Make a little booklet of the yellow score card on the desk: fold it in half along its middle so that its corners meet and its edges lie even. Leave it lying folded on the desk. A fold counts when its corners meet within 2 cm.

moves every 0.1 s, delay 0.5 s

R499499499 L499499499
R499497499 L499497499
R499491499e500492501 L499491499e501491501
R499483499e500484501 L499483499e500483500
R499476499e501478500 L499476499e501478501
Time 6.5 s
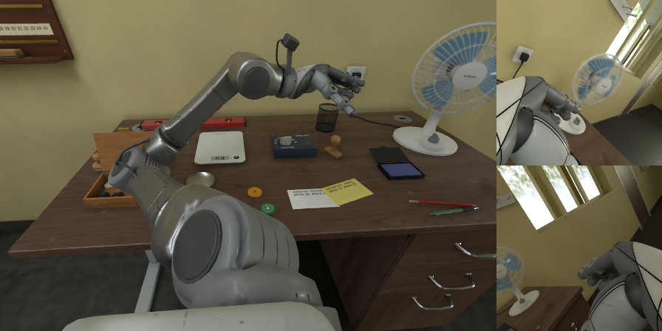C535 R644553238475538589594486532104t509490633i525612635m507613635r489613631e595598135 L562544374586537466460510409104t509510633i525388635m506387635r489387631e441583357

R499474499e502476500 L499473499e502476502
R499475499e501477500 L499475499e501477502
R499478499e500479500 L499477499e500478501
R499479498e500480501 L499478499e500479501
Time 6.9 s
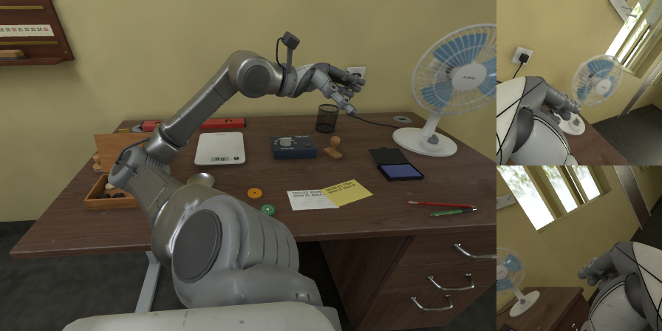C535 R644553238475538589594486532104t509490633i525612635m507613635r489613631e595598135 L562543374586537466460510409104t509510633i525388635m506387635r489387631e441583358

R499479498e500480501 L499478499e501480500
R499479499e500480501 L499479498e501480500
R499480499e499481500 L499480498e500481499
R499485499e497484500 L499485499e499484498
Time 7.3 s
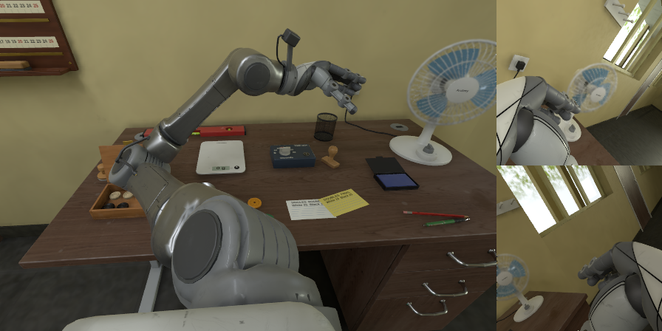C535 R644551238475538589594486532104t509490633i525612635m507613635r489613631e596597135 L562542374586537466460510409104t509510633i525388635m506387635r489387631e442582358

L499492499e498491498
L499498499e500498500
hold
hold
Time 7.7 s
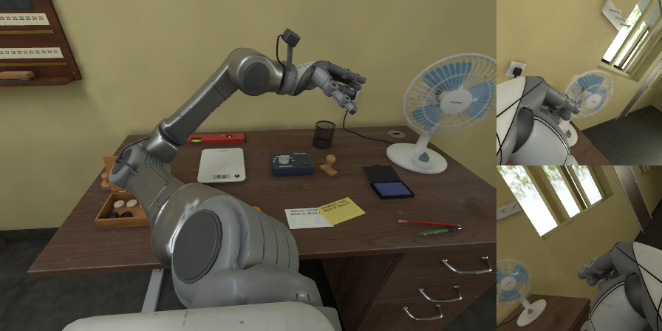C535 R644552238475538589594486532104t509490633i525612635m507613635r489613631e595597135 L562542374586537466460510409104t509510633i525388635m506387635r489387631e442582358

hold
L499504499502501502500t500499500i500501500m500501500r500501500
L500511498505503504500t501495501i500505501m500505500r500505500
L501518498507504506500t501492500i500508500m500508500r500508500
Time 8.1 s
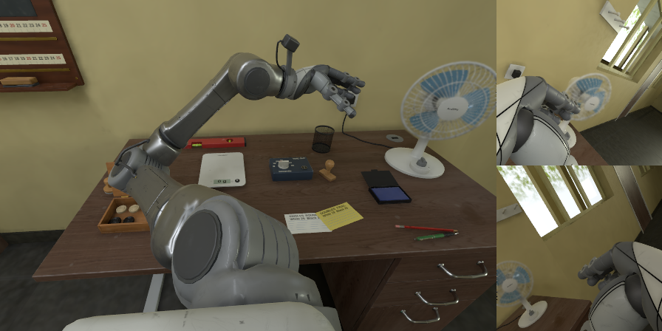C535 R644553238475538589594486532104t509490633i525612635m507613635r489613631e595598135 L562544374586537466460510409104t509510633i525388635m506387635r489387631e441583357

L502523498509505508500t501491500i500509500m500510500r500510500
L502528498511506509500t501496500i500504500m500501500r500505500
L503531498512507510500t500490501i500505501m500504500r500505500
L503532498513507511500t500498500i500501500m500502500r500501500
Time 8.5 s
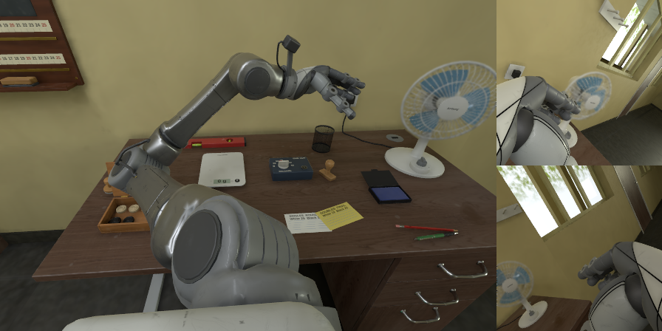C535 R644553238475538589594486532104t509490633i525612635m507613635r489613631e595598135 L562547374584541465457512410102t509508634i525390635m506389635r489389631e441584357

L503533497513507512500t500498500i500503500m500505500r500503500
L503533497513507512500t500494500i500502500m500502500
L503533497513507511500t501480500i500510501m500506500
L503533497512507511500t500501500i500501500m500501500e500492503
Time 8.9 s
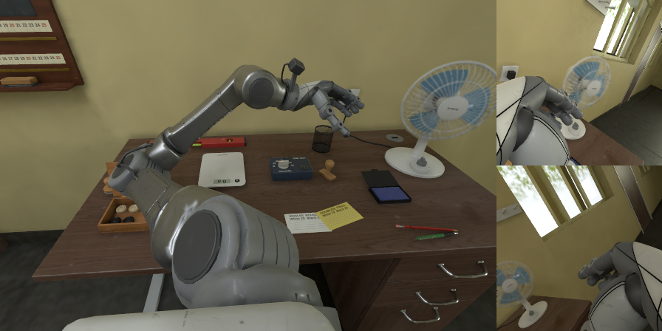C535 R644553238475538589594486532104t509490633i525612635m507613635r489613631e595598135 L563560374575557466448520417084t511498634i525399636m506396635r489398631e441586356

L503533497512507512500t499508499i500498499
L503533497513507512500
L503533496513507511500
L504533496513507511500
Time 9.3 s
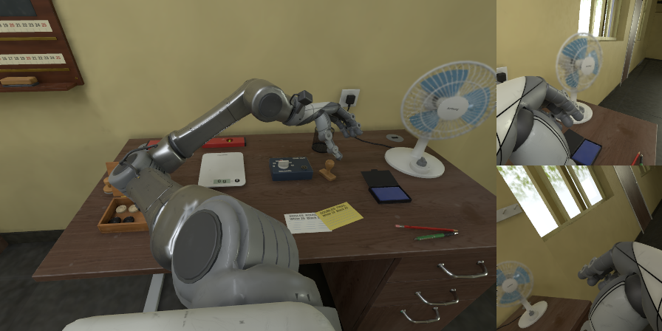C535 R644553238475538589594486532104t509490633i525612635m507613635r489613631e595598135 L564576373560575472435525428069t512488635i525404636m506402635r489401631e442585357

L504533496513507511500
L503533496513507511500
L503533496512507511500
L503529497511506510500
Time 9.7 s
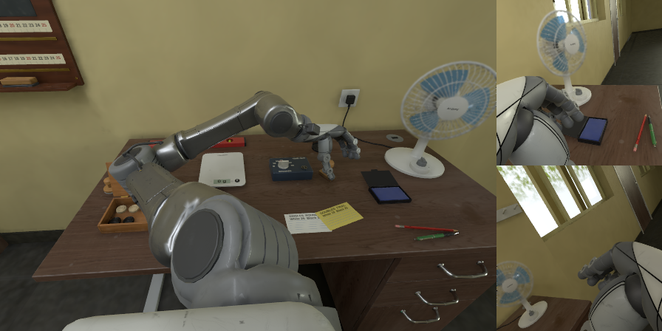C535 R644553238475538589594486532104t509490633i525612635m507613635r489613631e595598135 L565592373543588482424525441078t511496634i525402635m506402635r489401631e442582359

L502524497510505508500
L501519497507504506500
L501513498505503505500
L500506499
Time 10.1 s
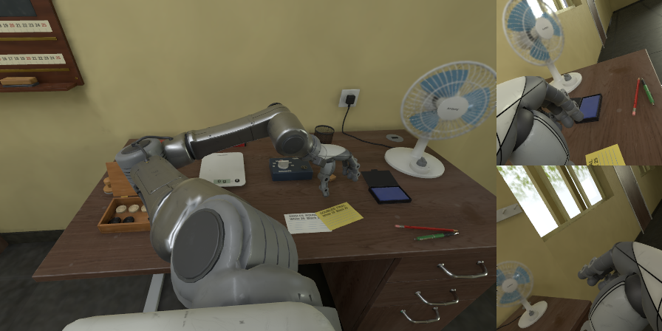C535 R644553238475538589594486532104t509490633i525612635m507613635r489613631e595598135 L567608372527596496414522454078t511496634i525402635m506402635r489401631e446578362

hold
L499498499
hold
hold
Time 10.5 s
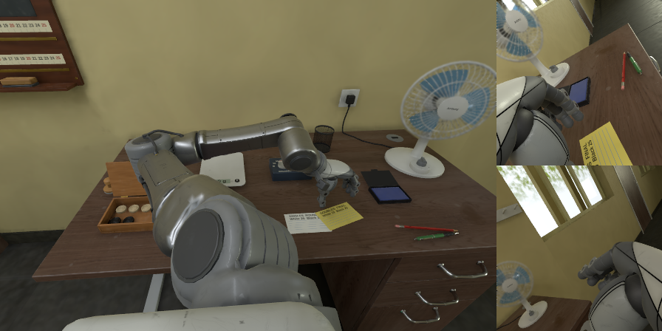C535 R644553238475538589594486532104t509490633i525612635m507613635r489613631e595598135 L567617372517598506409518462078t511496634i525402635m506402635r489401631e449576365

hold
hold
L499498498
hold
hold
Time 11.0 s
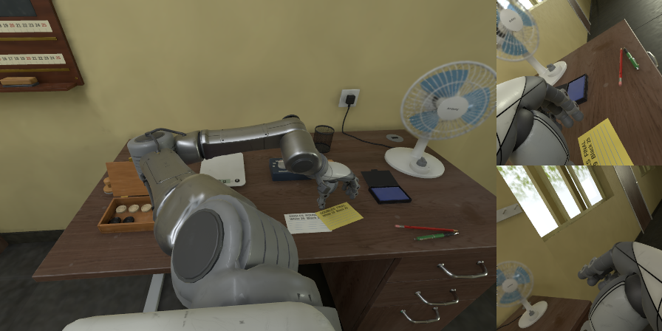C535 R644553238475538589594486532104t509490633i525612635m507613635r489613631e595598135 L567618372516598506409517463078t511496634i525402635m506402635r489401631e449576366

hold
L501505500499499503500
L503511500498497506500
L506517501497496507500
L508522503496496508500
L509521504497497507500
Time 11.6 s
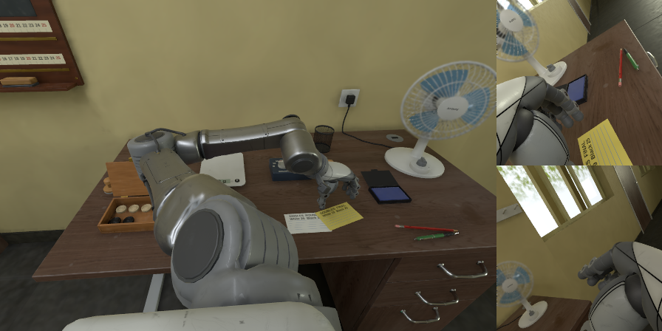C535 R644553238475538589594486532104t509490633i525612635m507613635r489613631e595598135 L567617371516598506409517463078t511496634i525402635m506402635r489401631e449576366

L509517504498498505500
L508512503
L506507501
L502502500
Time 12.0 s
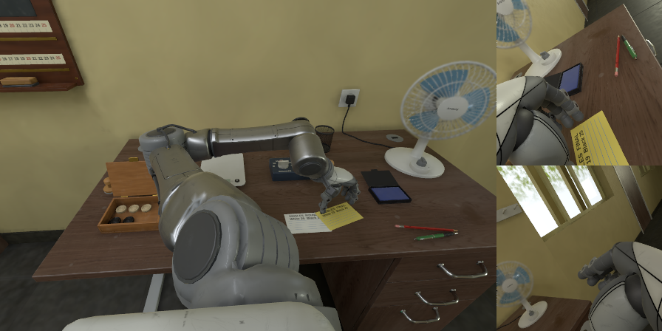C535 R644553238475538589594486532104t509490633i525612635m507613635r489613631e595598135 L570625372506600502410506457078t511496634i525402635m506402635r489401631e457574370

hold
L499499499
hold
hold
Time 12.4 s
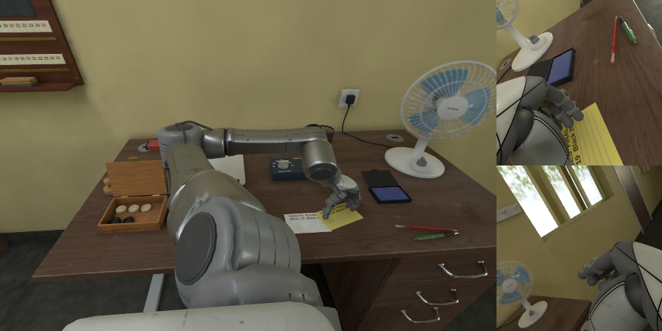C535 R644553238475538589594486532104t509490633i525612635m507613635r489613631e594598135 L573632374501600500410501456078t511496634i525402635m506402635r489401631e464574373

L501500500
L503502501
L503503501
L503502501
L503502501
